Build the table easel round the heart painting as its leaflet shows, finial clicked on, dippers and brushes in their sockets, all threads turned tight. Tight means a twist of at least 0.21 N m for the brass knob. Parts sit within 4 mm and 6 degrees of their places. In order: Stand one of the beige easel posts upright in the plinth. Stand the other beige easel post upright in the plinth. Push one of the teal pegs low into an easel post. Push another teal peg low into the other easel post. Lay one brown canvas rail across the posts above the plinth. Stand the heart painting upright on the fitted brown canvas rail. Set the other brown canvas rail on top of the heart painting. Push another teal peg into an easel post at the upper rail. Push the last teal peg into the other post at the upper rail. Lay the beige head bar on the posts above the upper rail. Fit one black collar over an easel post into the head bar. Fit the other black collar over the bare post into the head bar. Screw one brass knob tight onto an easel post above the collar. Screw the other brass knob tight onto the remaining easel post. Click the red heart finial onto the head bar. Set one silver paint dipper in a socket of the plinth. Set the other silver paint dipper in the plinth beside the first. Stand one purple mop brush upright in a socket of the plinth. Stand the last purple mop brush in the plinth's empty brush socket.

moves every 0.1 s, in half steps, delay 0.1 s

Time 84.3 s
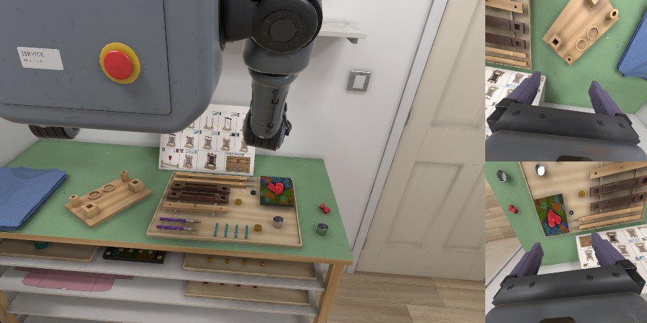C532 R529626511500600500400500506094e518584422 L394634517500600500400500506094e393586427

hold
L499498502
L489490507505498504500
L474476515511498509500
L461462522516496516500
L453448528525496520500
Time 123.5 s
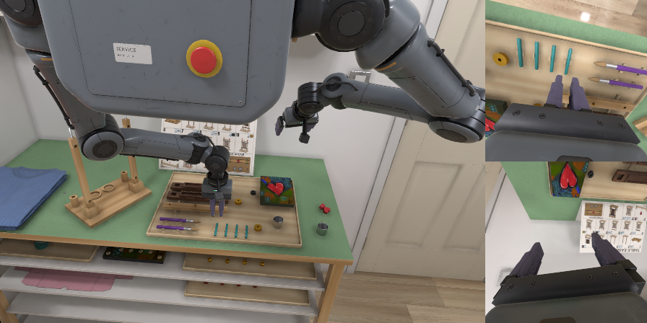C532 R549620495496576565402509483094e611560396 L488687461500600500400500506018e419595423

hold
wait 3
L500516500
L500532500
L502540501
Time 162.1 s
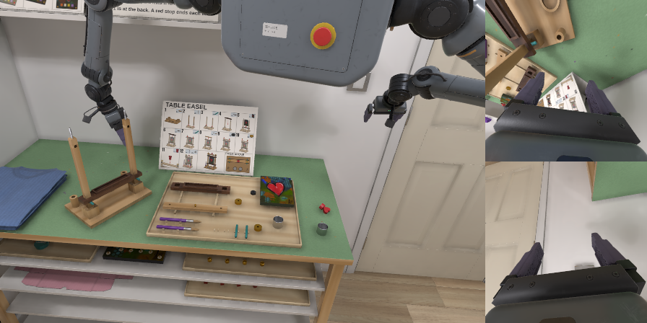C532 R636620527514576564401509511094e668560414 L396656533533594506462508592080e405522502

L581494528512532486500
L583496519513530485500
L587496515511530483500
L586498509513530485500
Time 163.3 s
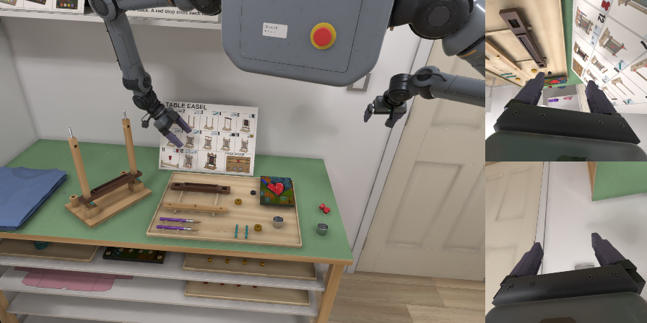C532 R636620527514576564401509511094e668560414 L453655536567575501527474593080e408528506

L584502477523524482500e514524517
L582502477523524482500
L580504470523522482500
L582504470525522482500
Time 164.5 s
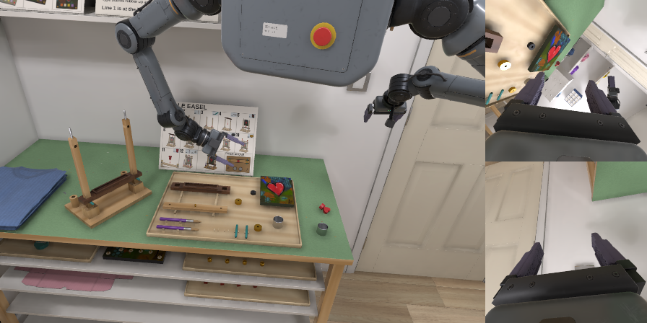C532 R636620527514576564401509511094e668560414 L507659515591542497539418542080e421553512

L563524459529514480500
L557532459528512482500
L549540463528510482500
L536548473530508483500
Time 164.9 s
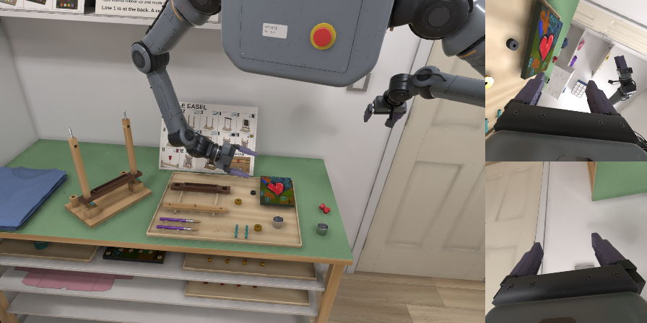C532 R636620527514576564401509511094e668560414 L520666505596529495530406519080e431567511

L524552481526508485500
L515542489519506490500
L508528494514502493500
L501514498
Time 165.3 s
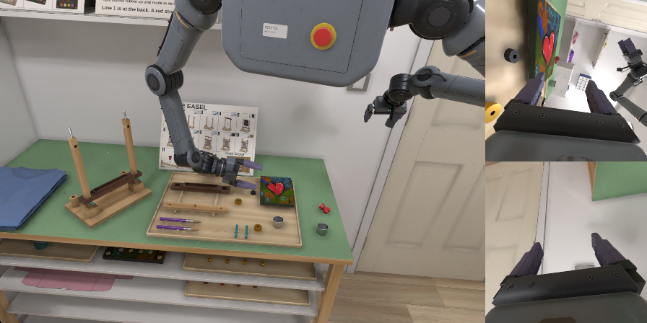C532 R636619527514576564401509511094e668560414 L525675501598520494520402501080e443582501

hold
L499500502500500500500
hold
hold
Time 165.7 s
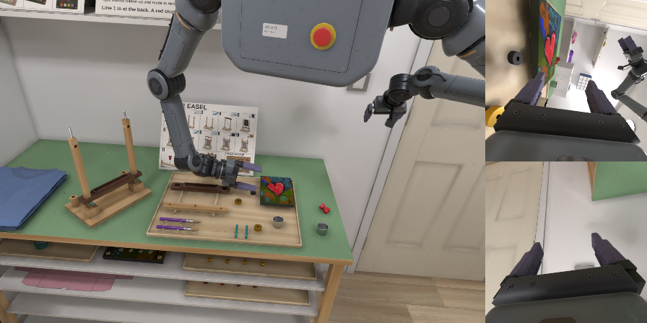C532 R636620527514576564401509511094e668560414 L525676501598519495519402499080e445584499

hold
hold
L502514501
L502530501
L504542498
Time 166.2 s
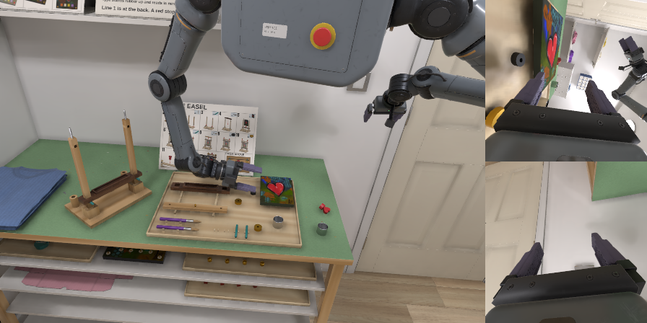C532 R636620527514576564401509511094e668560414 L525679502598519494519402499080e446585498

L504544498
L511530499
L521514499
L526504500
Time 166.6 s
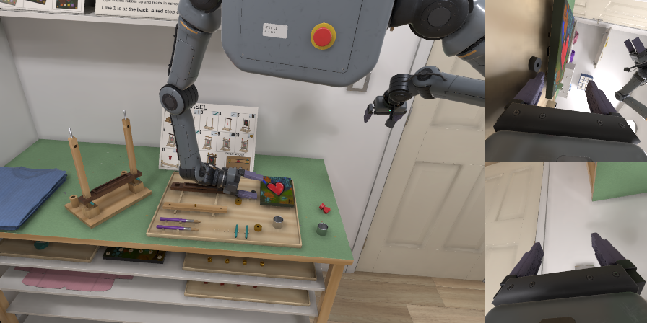C532 R636620527514576564401509511094e668560414 L527686501598518494518402499080e456592490

L524502499e517502504
L524502499
L523502498
L514500499
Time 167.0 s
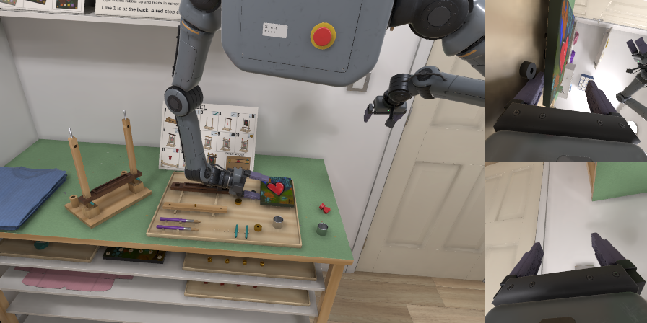C532 R636620527514576564401509511094e668560414 L533687501598519495519402499080e460593490

hold
hold
L500500500500502500460
L500500500500502500460
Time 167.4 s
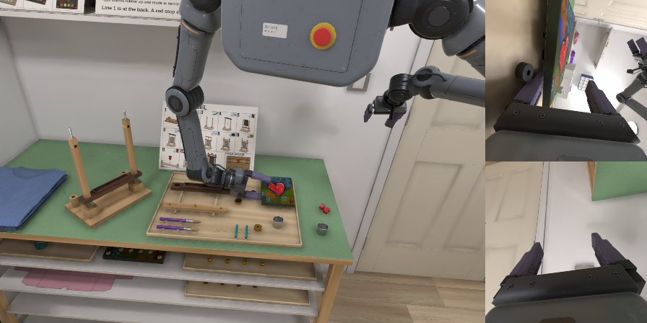C532 R636620527514576564401509511094e668560414 L534687501598519494519402499080e460593490

L500500500500500500460
hold
hold
L500500500500500500460
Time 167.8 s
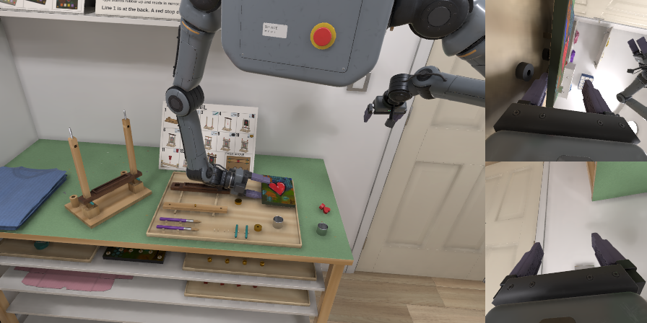C532 R636620527514576564401509511094e668560414 L534687501598519494519402499059e460593490

L500500500500500500460
L500500500500500500460
hold
hold
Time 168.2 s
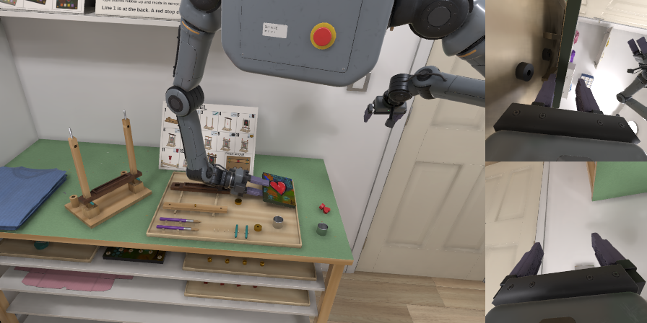C532 R636620527514576564401509511094e668560414 L534687501598519494519402499040e460593490

hold
hold
hold
hold
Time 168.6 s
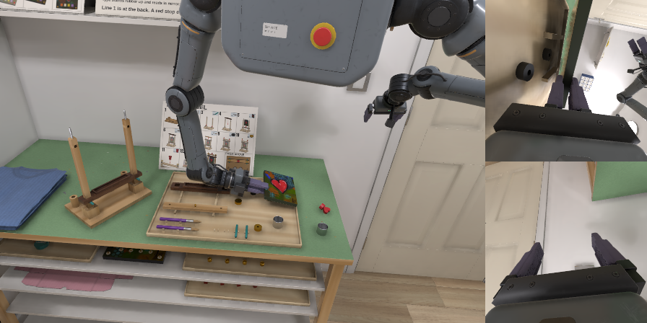C532 R636620527514576564401509511094e668560414 L534687501598519494519402499016e460593490

L502482501
L500464503498498499500
L498446506490496499500
L502434504481492497500
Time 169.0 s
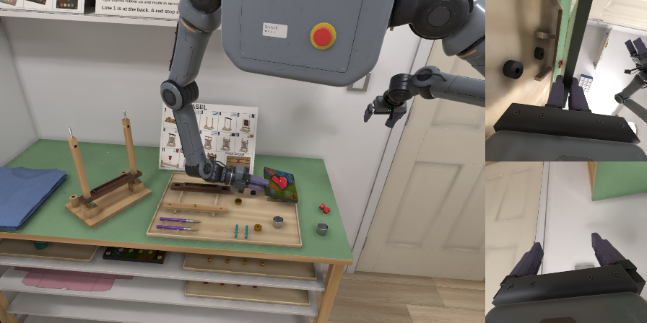C532 R636620527514576564401509511094e668560414 L534682501598519495519402501016e456591494

L503440505474488497500
L506454505468486494500
L511460509467484493500
L512462510468484494500
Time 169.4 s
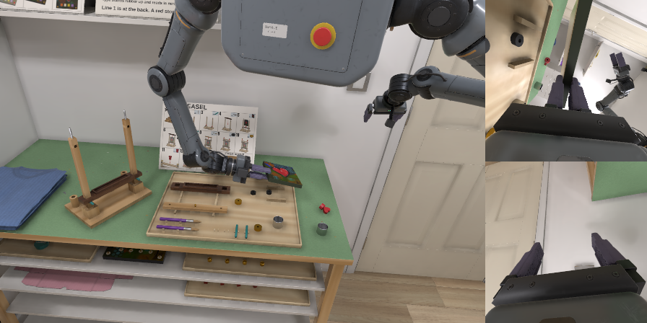C532 R636620527514576564401509511094e668560414 L535670503599517501516404524016e445583502

R499496502503496500500 L511458512467484493500
R497492500505490497500 L513458513467486493500
R494488498511480493500 L514456514467486493500
R493484499515474492500 L514456514466486490500
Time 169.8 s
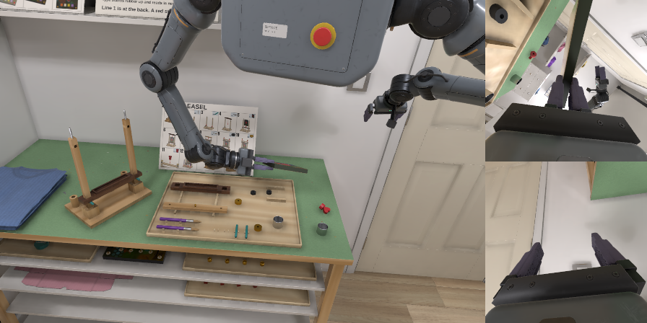C532 R635618527512574567401511506094e668559413 L538661505599514509508413549016e439579502

R491482498518472491500 L513456513466486490500
R485484496519470490460 L516454516466486490500
R481486495520470488460 L516456516468486489500
R481490492521472487460 L516456516468486489500
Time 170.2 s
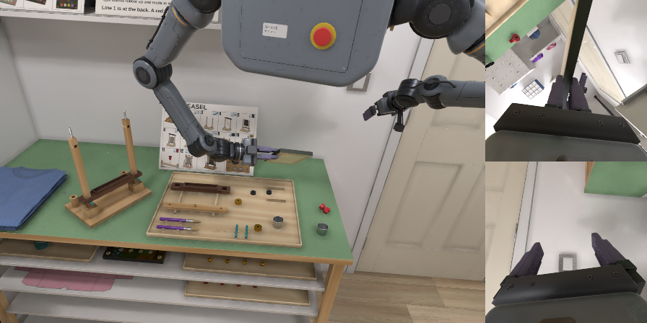C532 R632615526501563577403519485094e671553407 L541651509598511516496429571016e434576501

R481494489521474487500 L516454516468486489500e490490502
R479494491523474488500 L514454517469488487500
R479496491524474486460 L517454517467488486500
R478498489526476485474 L516454516467488486500
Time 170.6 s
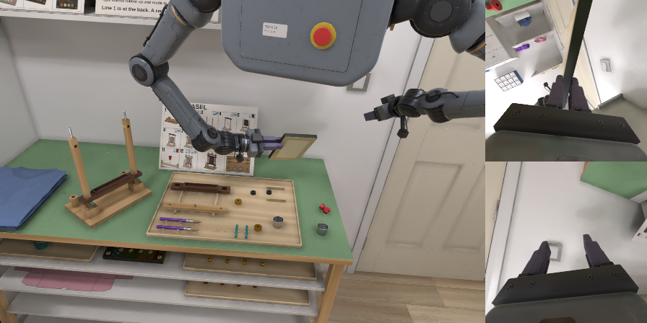C532 R628613524489550586410532470057e671551402 L545641512597507524483450585016e432574501

R476500491526476485500 L516456516467488486500
R476500491526478485500 L516456516467488486500
R478498489526480485500 L518454515469488484500
R476500488526480485500 L517454517470490483500
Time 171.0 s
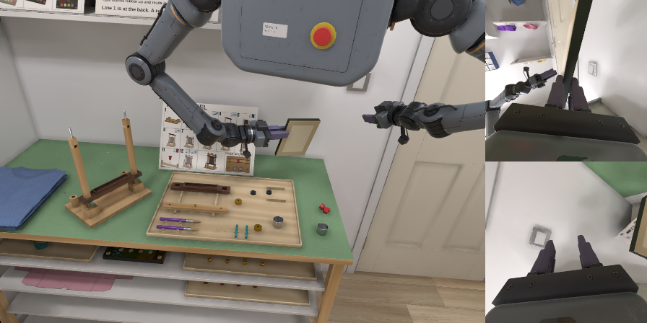C532 R623613522479534591421550463039e669552400 L549631516595505532470476592016e430573500

R476502488528480485500 L517456517470490483500
R476502488528482485500 L514456517468488482500
R475500487528482485500 L516454516468490482500
R476500488530484483500 L517456517470490480500
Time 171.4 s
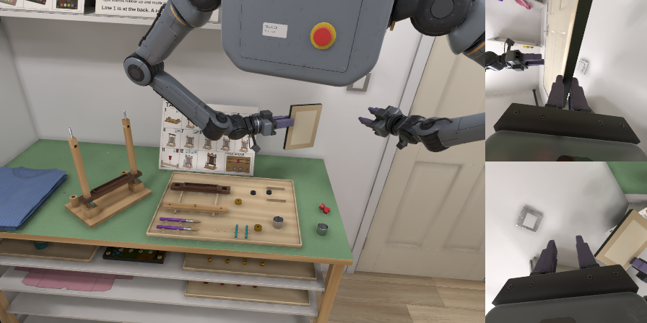C532 R617613519468518593434566465039e667556399 L552621520592501539461504592016e429573499

R476502491531486484500 L517456517470490480500e506504499
R475502490531486484500 L516456516470490480500e504504501
R476500491531488484500 L516456516471490479500
R476500491531490484500 L516458516471492479500
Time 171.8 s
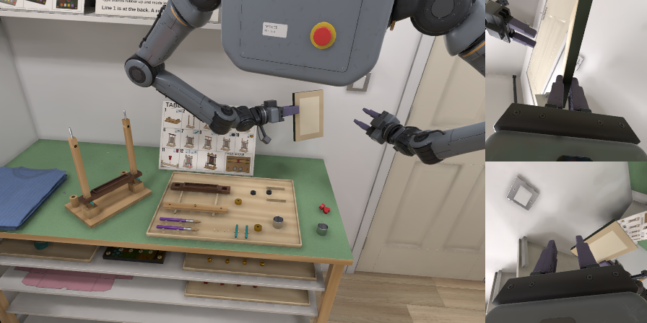C532 R612613516459501591447581476039e664561399 L556611524589498546457531585016e430574498

R475500490533490486500 L516460516471492479500
R475500492533490486500 L516460516471492479500
R476500491533492486500 L514460514472492477500
R478498492534494487500 L514462514472492477500
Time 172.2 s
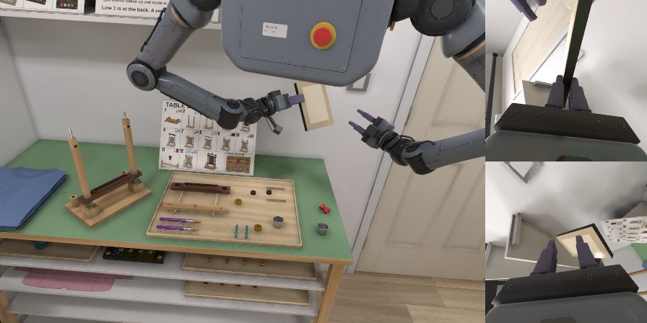C532 R607613514451484586459591494039e660567402 L559602527585495553459556572016e431576496

R477496494534496487500 L513464513472492477500
R477496496534496487500 L511468512472492474500
R477494499535496490500 L509472510475494474500
R479492501535498490500 L508478509477494478500e514512496
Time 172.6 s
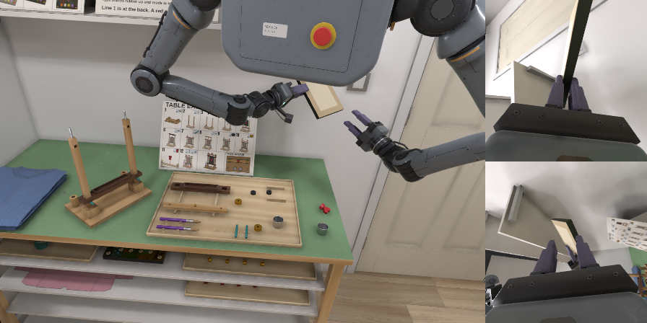C532 R601612513446467577468593517039e655574406 L562594530580492559468577555016e434579494

R480492502535500490500 L504486508483496483500
R483492504530500492500 L503492503489498488500
R489492504524500494500 L500496500
R493494502515500497500 L500498500
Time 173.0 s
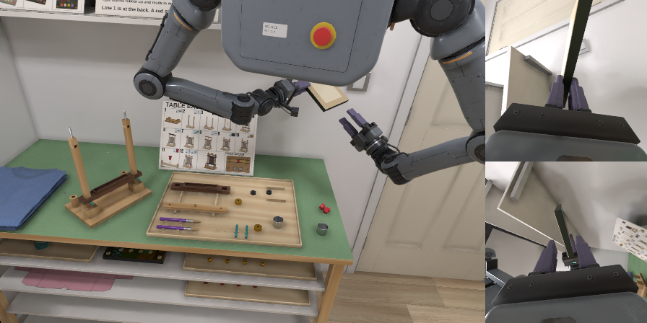C532 R597611513442453567474588540039e649580411 L563592531578490562475586544016e437581493

R496496502507500498500
hold
R503500500500500500500
hold
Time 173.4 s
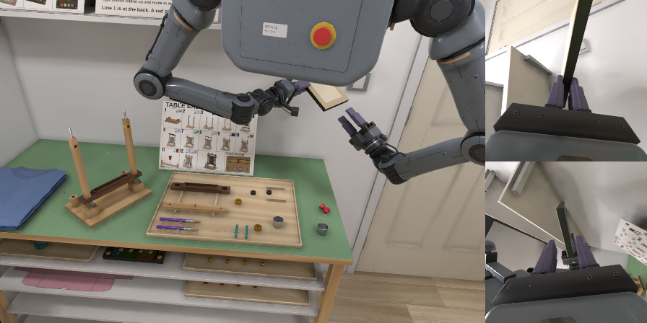C532 R597610514442451565476586544039e647582413 L563592531578490562475586544016e437581493

hold
hold
hold
R495496509500502500500
R490488518
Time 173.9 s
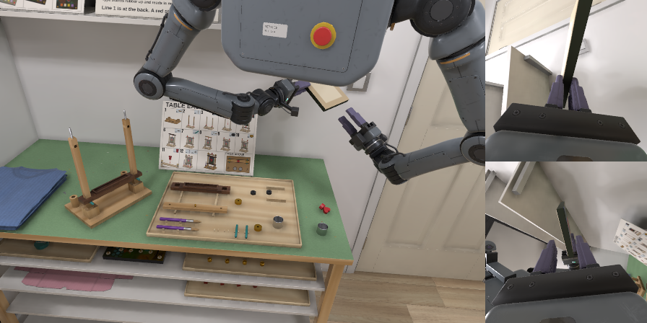C532 R597610514442450565476586544039e647582413 L563592531578490562475586544016e437581493

R485482527502504501500
R482478532503506500500
R479478529
R481482526
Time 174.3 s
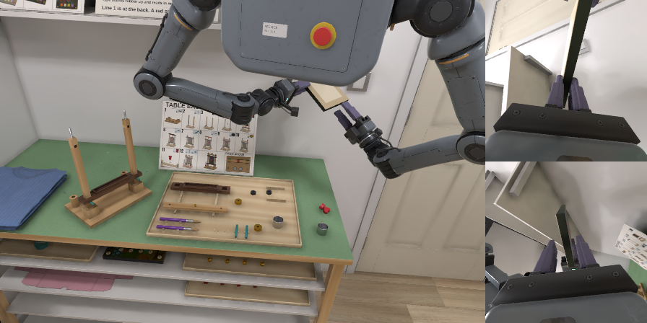C532 R593606520444449566477586546039e646583416 L563592531578490562475586544016e437581493

R483486520
R487488515
R494492508e504498511
R497498503e504498508
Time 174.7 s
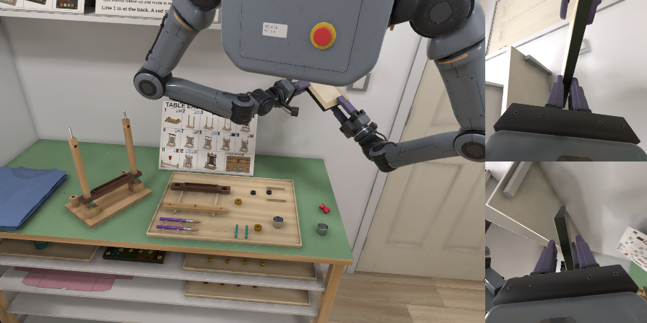C532 R590603524444449566477586546039e647583419 L563592531578490562475586544016e437581493

hold
R500500500500500500462
hold
hold
hold
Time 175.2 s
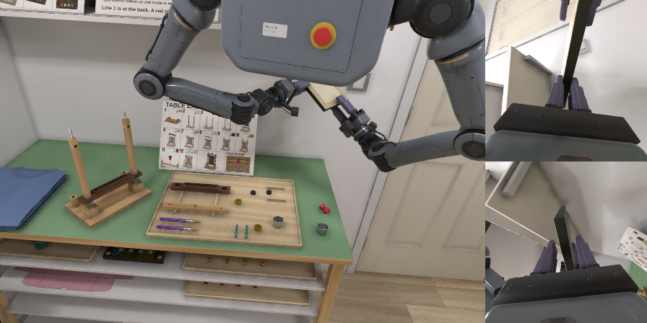C532 R589603524444450566477586546038e647583420 L563592531578490562475586544016e437581493

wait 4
L500500500500500500521
hold
hold
hold
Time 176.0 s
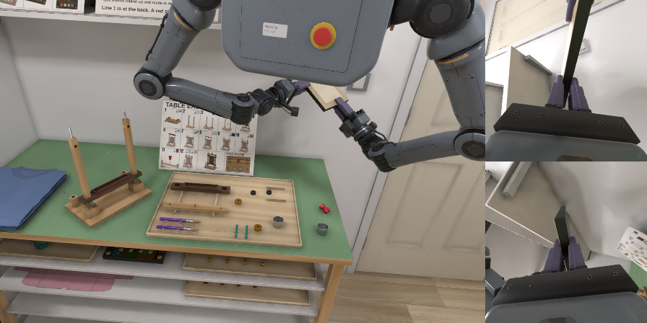C532 R589603524444450566477586546016e647583420 L563592531578491562475586544016e437581493

hold
hold
hold
hold
L494500495
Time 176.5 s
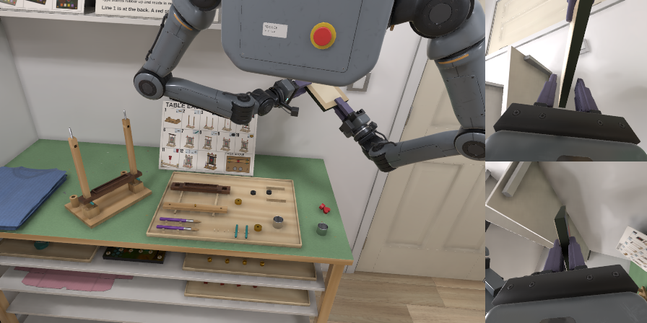C532 R590603524444450566477586546016e647582420 L563592531578490562475586544037e437581493

L482502485
L465504471
L449506458
L446508458
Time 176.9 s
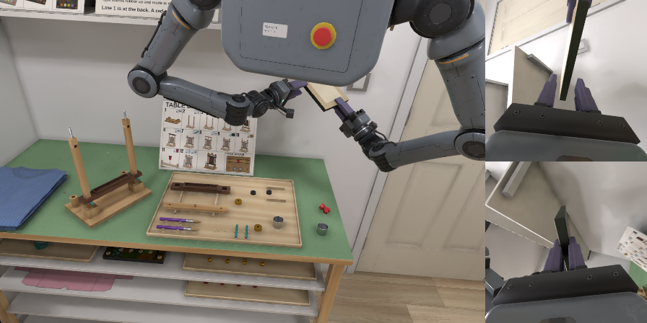C532 R590603524444450566477586546016e647582420 L557592526578491562475586544037e433579491

L459506468
L477502481
hold
hold
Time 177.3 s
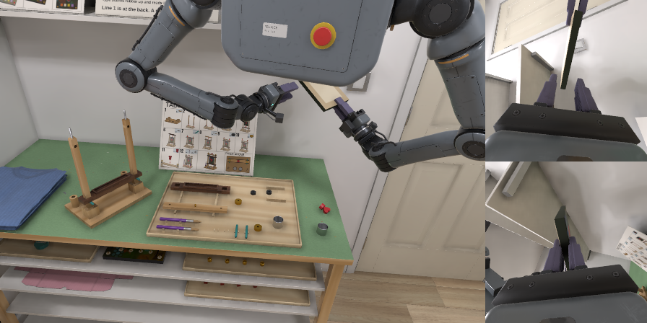C532 R590603524444450566477586546016e647582420 L549593520578491562475586544037e426575487

hold
L500500500
B499501501
B498503505
B496506512
